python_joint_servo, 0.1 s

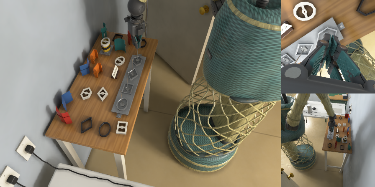R joints 156 13 8 134 -35 -27 104, 530 -218 979, 0 0 -100, -94 -34 0, 2. Torso joints 629. Base. Camera 663 744 1811, -10 -59 -80, -99 15 1
arm.servo_j([2.715, 0.235, 0.135, 2.336, -0.617, -0.477, 1.818])
arm.gripper.move(0.002)
torso.move(0.629)
base.move(0.000, 0.000, 0.000)

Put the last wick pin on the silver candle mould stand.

arm.servo_j([2.704, 0.230, 0.131, 2.336, -0.619, -0.463, 1.819])
arm.gripper.move(0.000)
